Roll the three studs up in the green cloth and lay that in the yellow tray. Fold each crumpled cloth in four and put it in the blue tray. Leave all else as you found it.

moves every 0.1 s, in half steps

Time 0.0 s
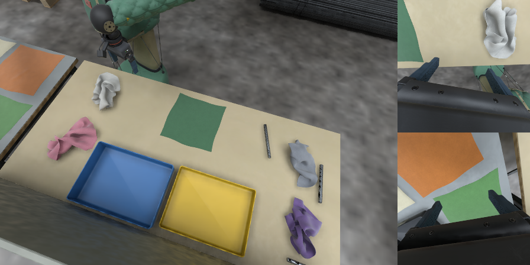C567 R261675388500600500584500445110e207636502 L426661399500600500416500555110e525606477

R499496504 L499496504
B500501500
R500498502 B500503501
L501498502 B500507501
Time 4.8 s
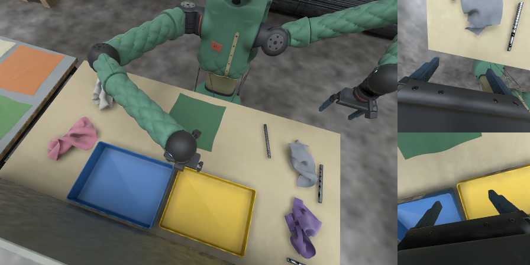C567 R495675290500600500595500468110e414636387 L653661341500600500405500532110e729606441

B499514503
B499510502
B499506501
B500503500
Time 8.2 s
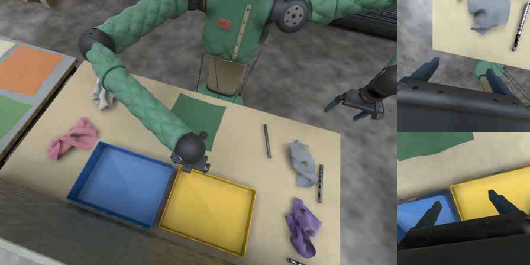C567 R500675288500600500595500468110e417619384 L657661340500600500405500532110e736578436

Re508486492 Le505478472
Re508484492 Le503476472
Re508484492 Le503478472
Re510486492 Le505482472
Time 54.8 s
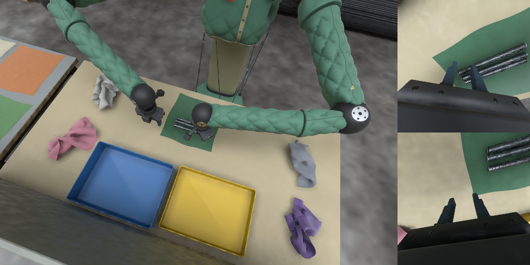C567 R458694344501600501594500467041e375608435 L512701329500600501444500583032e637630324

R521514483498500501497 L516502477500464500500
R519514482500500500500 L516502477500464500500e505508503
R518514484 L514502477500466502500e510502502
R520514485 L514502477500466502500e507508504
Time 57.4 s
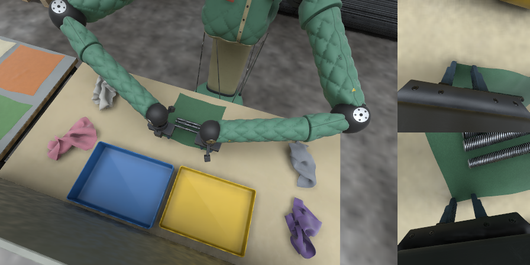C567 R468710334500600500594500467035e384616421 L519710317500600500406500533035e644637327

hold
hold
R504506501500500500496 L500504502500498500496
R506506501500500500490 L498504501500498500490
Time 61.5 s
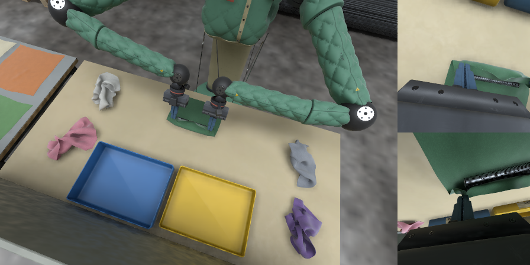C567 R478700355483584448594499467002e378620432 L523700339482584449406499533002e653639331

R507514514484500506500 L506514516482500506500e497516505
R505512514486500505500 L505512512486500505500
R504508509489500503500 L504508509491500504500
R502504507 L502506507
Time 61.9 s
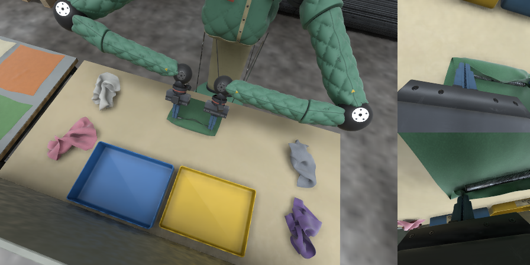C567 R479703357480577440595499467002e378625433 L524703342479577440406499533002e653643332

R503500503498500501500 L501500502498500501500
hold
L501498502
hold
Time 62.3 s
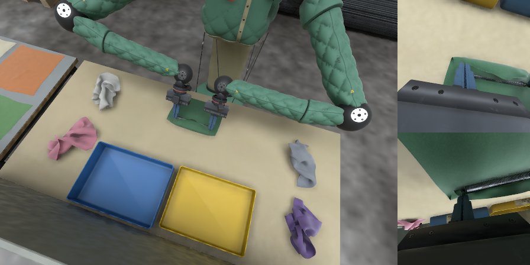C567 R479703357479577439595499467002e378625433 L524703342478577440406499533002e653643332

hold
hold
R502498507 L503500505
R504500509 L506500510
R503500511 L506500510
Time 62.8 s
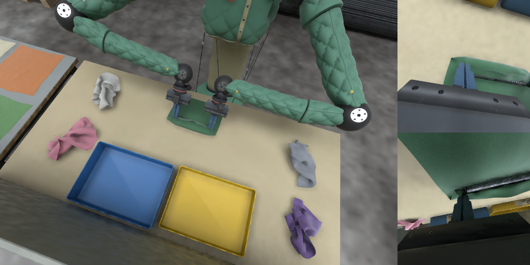C567 R480704358479577439595499467002e378626433 L525703343478577440406499533002e653644332

R504500509 L506500510
R502500507
hold
R501498502
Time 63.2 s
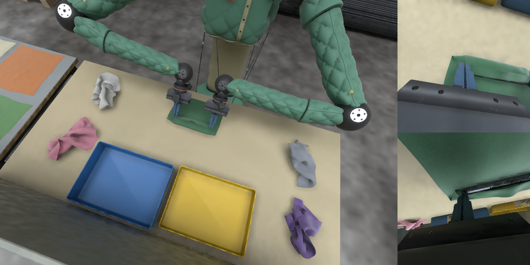C567 R480704359479577439595499467002e378626434 L525704344478577440406499533002e653644333

hold
R502498500500500500510 L502498500500500500510
R500498502500500500507 L504498501500500500507
R497498505500500500511 L506498501500500500514
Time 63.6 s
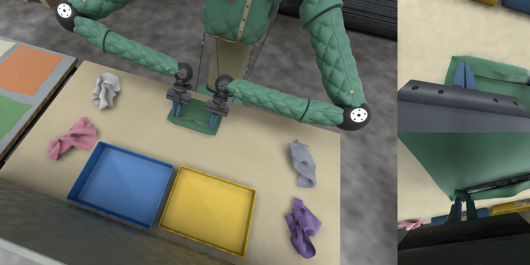C567 R480704359480577439595499467012e378626434 L525704344478577440406499533002e653644333

R497498505 L508498502
R497498505500500500513e499490498 L508498500500500500522
R497496505e500492498 L508498500
R497496505 L510498501
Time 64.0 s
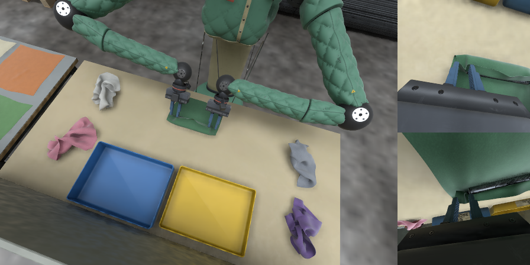C567 R478704360480577439594499467024e377625435 L527704343478577440406499533024e655644333

R497498503
R500498502
hold
hold
R505480520511500497506 L510480519512500495506
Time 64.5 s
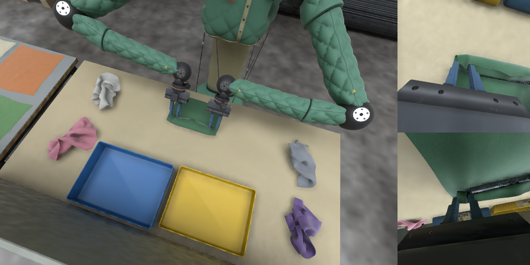C567 R478704360480577439595499467024e377625436 L527704343478577440406499533024e656644333

R511464540524500494509 L517464537523500491509e504474491
R516468550529500491500 L521468549529500491500e506474493
R519482554532500489500 L524484553532500489500e505486497
R522494561534500488500 L524494560534500488500e506494500
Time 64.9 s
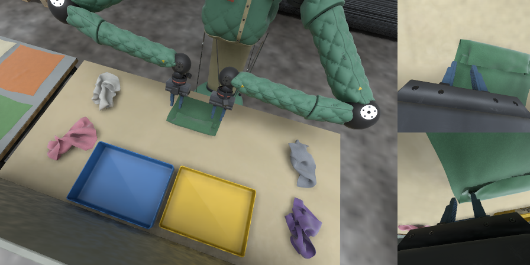C567 R481698372486590458594500467033e375619437 L532698354485590459406500533033e657639332

R523504566536500488500 L525504564534500488500e506502501
R522508567536500488500 L526508567536500488500e505506505
R522512567536500488503 L526512567536500488503e507510506
R523512566534500488500 L525512564534500488500e505512505
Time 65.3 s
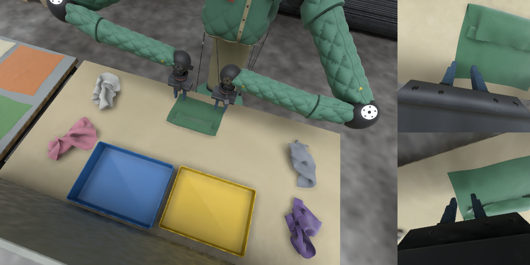C567 R486701386495598483594500467036e375618438 L537701368494598483406499533033e658640333

R522512559532500489500 L524512560530500489500e504514507
R518508550525500492500 L518510550525500492500e504514507
R513506536520500495500 L515508539520500495500e505508505
R509504523511500497500 L509504523511500497500e501506502
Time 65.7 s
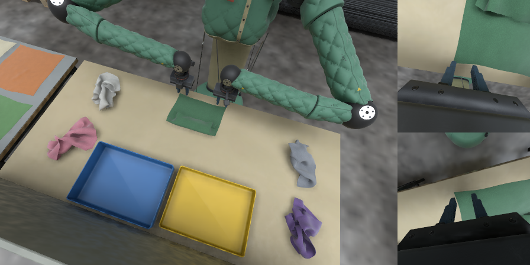C567 R489703395500600500594500467036e375619438 L541703377499600500406499533036e659643334

hold
hold
hold
R500506500 L502508499
R500516498 L501518496
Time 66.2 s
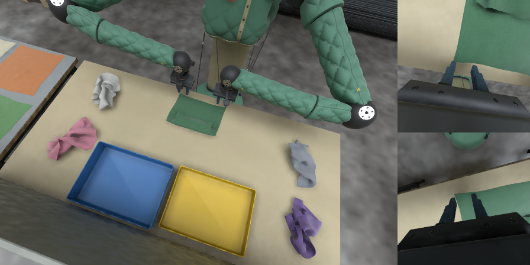C567 R489704395501600500594500467036e375620438 L541704377499600500406499533036e659644334

R500522498 L501522496
R502522499 L501522496
R502518500 L502516499
R502510500 L502510500
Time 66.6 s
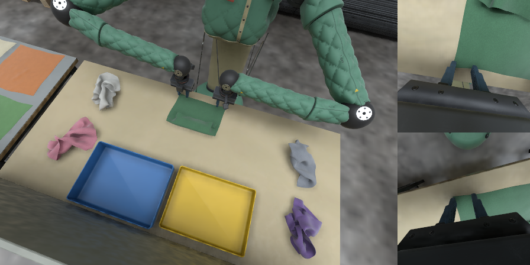C567 R489709394500600500594500467036e376623438 L541709376500600500406500533036e659646336

R501506502 L500506500
R501504502 L500504500
hold
hold
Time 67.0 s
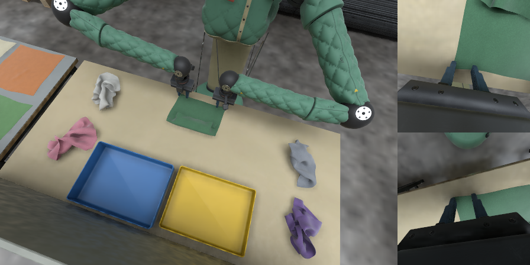C567 R489709394500600500594500467036e376623438 L541710376500600500406500533036e659646336

R504502501500500500494 L500500502500500500494
R506502500500500500490 L497500503500500500490
L497500503
R506502501502500500493e503496488 L497500503500500500494
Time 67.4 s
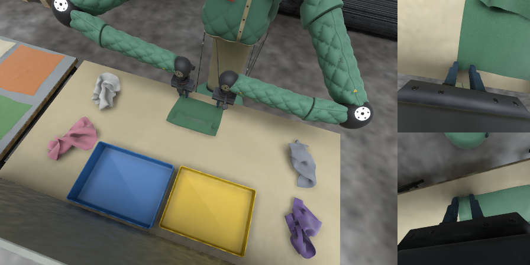C567 R490710394500600500594500467026e376623437 L540710376500600500406500533026e659647336

R506502501 L497500503
R506502500500500500495 L497500503500500500494
R506502500 L497500503
R506502500500500500496 L497500503500500500496
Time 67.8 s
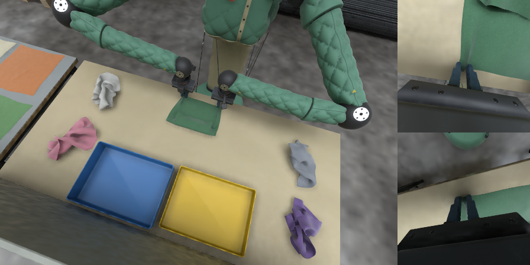C567 R491709394500600500594500467014e377623436 L539710377500600500406500533014e657647335

R506502500 L497500503
R506502501500500500497 L497500503500500500497
R506502501 L497500503
R506502500500500500495 L497500503500500500495
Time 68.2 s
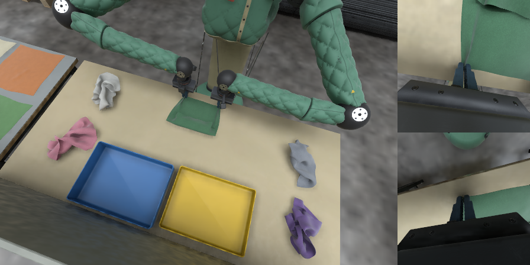C567 R491710394500600500594500467005e377623435 L539710377500600500406500533005e656647335

R506502500 L495500503
R506502500
hold
hold
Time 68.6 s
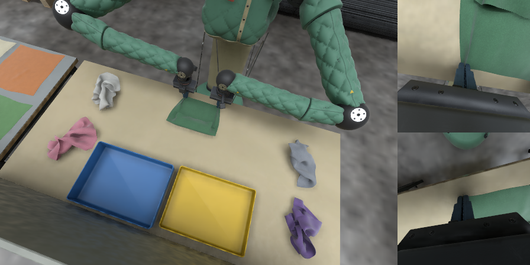C567 R492710393500600500594500467002e378624434 L538710377500600500406500533002e655648335

hold
R501484496502500499500 L499484496504498501500
R498466491505500497500 L496466491506498500500
R496454484507500498500 L495452486507500498500e493470486
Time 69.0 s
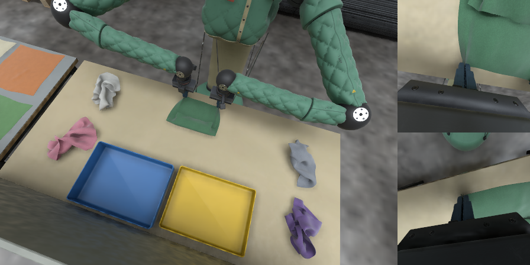C567 R492706392501600502594499467002e377622434 L537706376500600503405499532002e656646334

R494448482509500498500 L496448484507502496500e492466483
R495450480511500499500 L495450480509500496500e495470486
R493454478509500496500 L493454478509500498500
R492456473509500496500 L492456473509500498500
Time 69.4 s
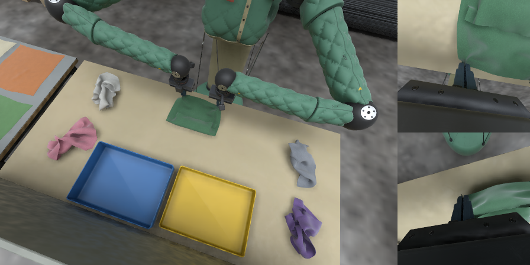C567 R490695387504599510594499467002e376615433 L535695371502600509406499533002e655639331

R491458471509500496500e503470488 L491458471511500497500
R491462469511500497500e504472484 L489462468512500495500
R490466466511500497500e505486487 L489466468511500497500
R490470465511500497500e508490484 L488470466511500497500
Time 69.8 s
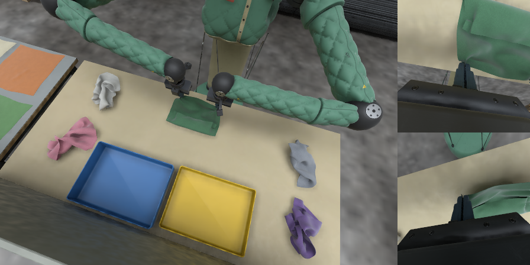C567 R487688379507598518594499467002e377610432 L533687364505598518405499533002e653635329

R488474464511500497500 L489476462511500497500
R489478462511500499500 L489480462509500496500
R488482460511500499500 L489482460509500496500
R488484458509500496500 L488484458509500496500
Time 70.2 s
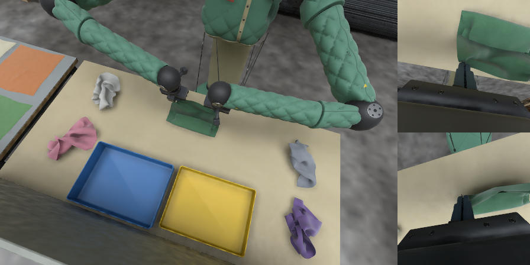C567 R485684372508596525594500467002e378608428 L530684356508597525406500533002e651632328

R486486457509500496500 L486486457511500497500
R486490457511500497500 L486488457511500497500
R486494457511500497500 L486494457509500496500
R488500460511500497500e518502469 L488500458509500496500
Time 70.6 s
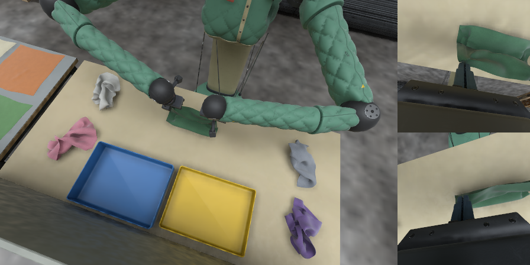C567 R481682361512593534594500467002e380608424 L526682345511593534405500533002e647631327

R488506458511500497500 L488508460511500497500
R488514460511500497500 L487514462511500497500
R488520460511500497500 L488520460511500497500e468508494
R489522462509500498500 L489522462509500496500
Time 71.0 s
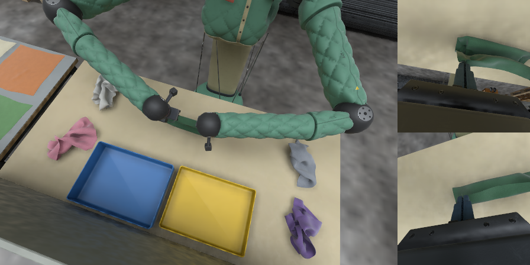C567 R478686352515590542594500467002e384610419 L523686336514590542405500533002e642633326

R490524465509500498500 L488524464509500498500
R489526468509500498500 L489526468509500498500
R491530471509500498500 L491530469509500498500
R490534473507500498500 L491534471507500498500
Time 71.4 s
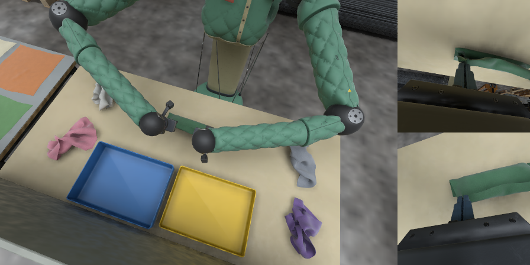C567 R475693344517586548594500467002e388614414 L521693329516586548405499533002e637636325

R492538475507500498500 L494538476507500498500
R495542478507500498500e528528470 L495540480507500498500
R496544483507500498500e528528472 L496542483507500498500
R497542487507500498500e527530474 L495544486505500497500
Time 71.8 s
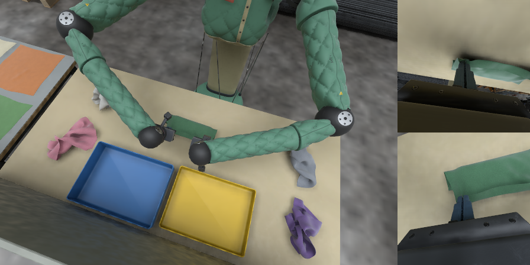C567 R474702340519583553594500467002e392619410 L519702324518583553405499533002e632640326

R498540491504500499500 L498542491504500499500
R499524496 L499524496
L500506500500500500500
L501496502
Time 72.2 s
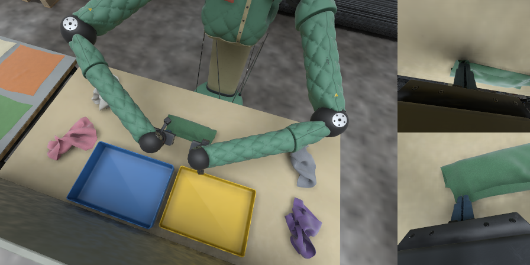C567 R473707338519582554594500467002e394622408 L519707323518582554405499533002e630643327

R501496502500500500500
R502498500500500500510 L502496500500500500510
R500498500500500500507 L502498499500500500507
R498498501500500500507 L505498497500500500514
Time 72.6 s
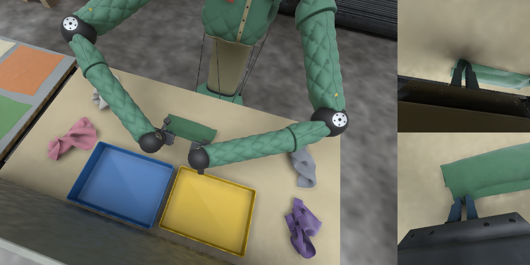C567 R473707338519582554594500467012e394622408 L519707323518582554405500533009e630643327

R495498503 L507498498
R495496503500500500516 L507498498500500500516
R493496502 L507498498
R494498500 L507498498
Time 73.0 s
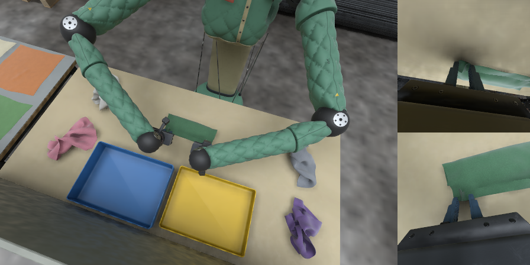C567 R471707339519582554594500467024e393622409 L520707322519582555405500533024e631643327

L506496500
R500498502
hold
hold
R498488493498500501503 L498490491498500501503
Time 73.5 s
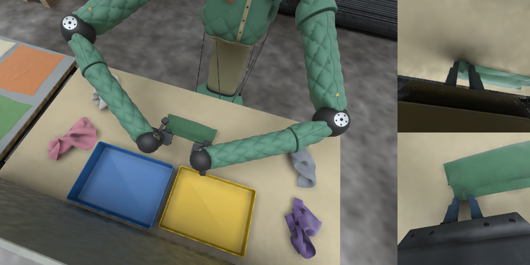C567 R471707339519582554594500467024e393622409 L521707321519582555405500533024e631643327

R494480484493500502506 L496482483493500502505
R491476477491500504500 L496474476491500504500
R492474475491500504500 L496472474489500503500
R493472478489500503500 L498474477489500503500e487482493
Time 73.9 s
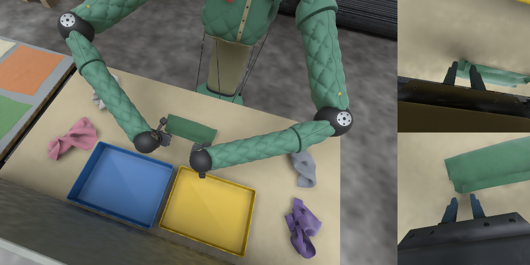C567 R469703334517585550594500467030e393619408 L520703316517585549405500533029e631640326

R492470483489500503503 L496474483489500503506e489482493
R492472492489500503500 L498474491491502504500e493484494
R492474500491500504500 L500478500490504506503
R486476505491500504500 L499480504492508508500
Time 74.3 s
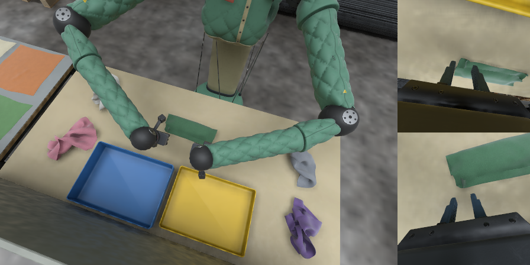C567 R467698331515589543594500467033e391616410 L519698314515589543406499534038e632635325

R484474506491500504500e492486508 L498480508491512510504
R477476509491500504500e489482512 L497480512493518511500
R472474512489500503503 L494480515493522513504
R470476513491500504500 L492482516495526513500
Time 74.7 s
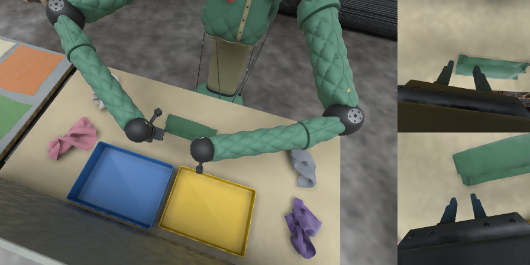C567 R462693333513592536594500467033e386611416 L518694316512593536411494546046e634634324

R466474512491500504500 L491482518495530513505
R464476512491500502500 L491484520494532515500
R461476515491500502500 L491486520494534515504
R461478515491500504500 L493486521495534513500
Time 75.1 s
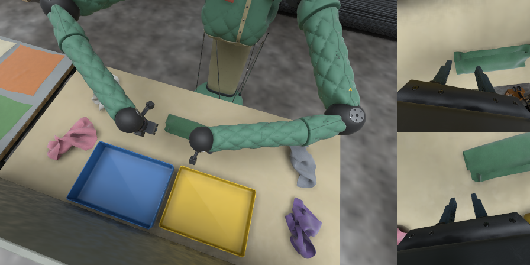C567 R454688336511595529594500467036e381608424 L515691320510595529426487566055e635633324

R461478515491500504500 L491486520495534513503
R463478515491500504500 L490488522495534513500
R466478514491500504500e488488522 L490492522493534511503
R466480512491500504500 L493494521493532511500
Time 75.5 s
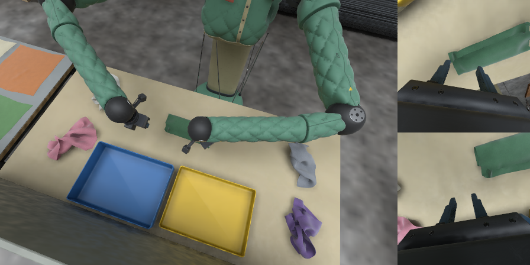C567 R445684339508597523594500467036e376605432 L513690324508597523446485583061e635632324

R468484513491500504500 L493496521493530511503
R471486515493500502500 L492500523494530509500
R471484515493500502500 L490500524494530509500
R468484519491500504500 L487502528494532509500
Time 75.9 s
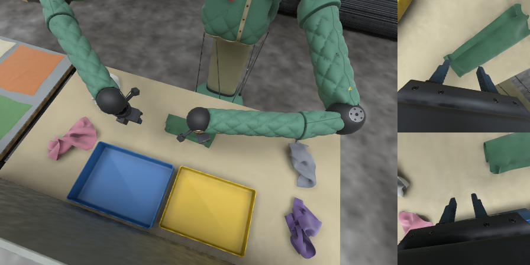C567 R438681341506598517594500467036e372603440 L510690329505598516468486594064e634632324

R469484523491500504500 L488506530494534507505e481500495
R471484526491500504500e488492530 L488506532492534506500
R471486526491500502500 L486506530492534508500
R471484524491500502500 L486506531492534506500
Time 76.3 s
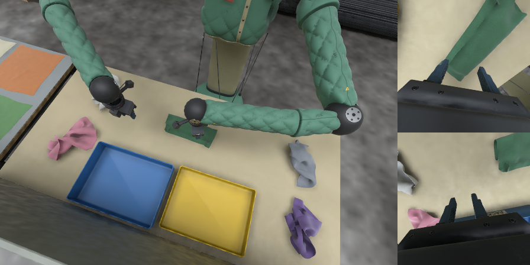C567 R431679346504599510594499467036e368601450 L507691335503599510494490599069e632632323

R473488526493500504500 L486510530493532504505
R475488525493500504500 L486508530495530505500
R478488521493500502500 L489508528495528505500
R479488519493500502500 L492506525495526505500
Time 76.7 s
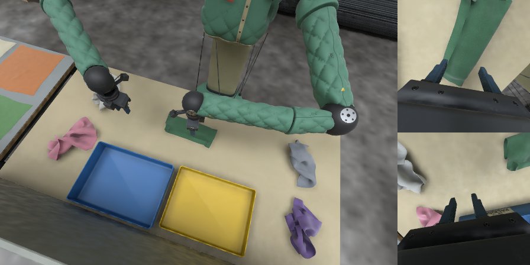C567 R425677351502600504594500467036e366601460 L504694341502600505517495598074e628633323

R481490518 L492504523495524503500
R485492517496500501500 L493504519495518503500
R491492512496500501500 L495504513496514501503
R496494507
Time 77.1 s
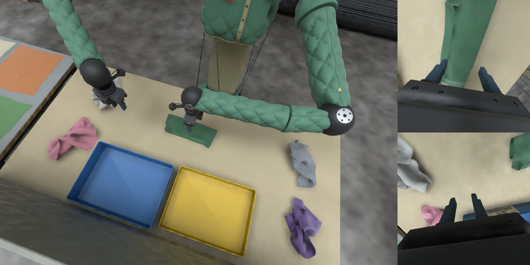C567 R421676355501600500594499467036e364600466 L502695345501600501532499595074e626633323

L501498504
hold
R502496500
hold
hold
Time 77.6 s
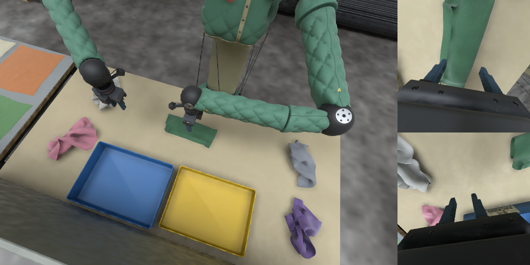C567 R421676355501600500594500467036e364600466 L502696345501600501532499595077e626633323

hold
hold
hold
R506496501
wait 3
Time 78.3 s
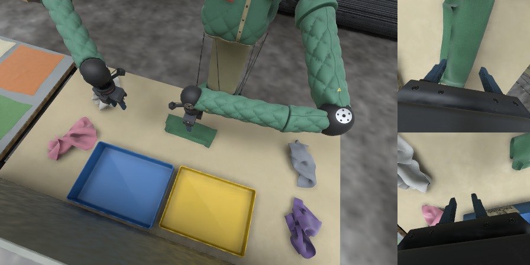C567 R421675355501600500594500467036e364600466 L502696345501600501532499595077e626633323

L501512502500502502497
L503530505500502502495
L502538507
L503538505e491516504
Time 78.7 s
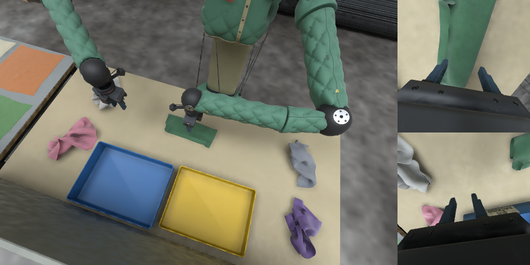C567 R421676355501600500594500467036e364600466 L502701346500600501533499594072e626636324

L503534505e491514504
L501526502
L501520502
L504514501
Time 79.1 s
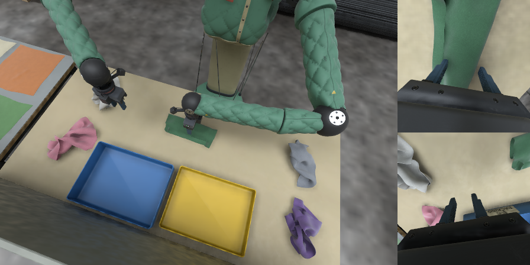C567 R421676355501600500594500467036e364600466 L502708346500600501533499594072e625638325

hold
hold
hold
L501498502500500500493
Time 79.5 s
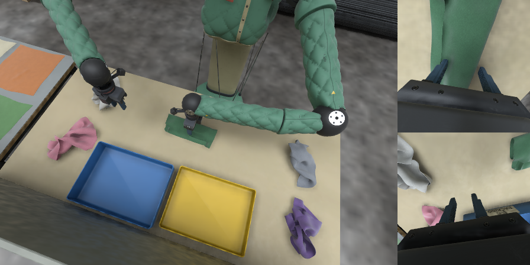C567 R421675355501600500594500467036e364600466 L502709346500600501533500594072e626639325

hold
L502498500
hold
L502498500500500500493
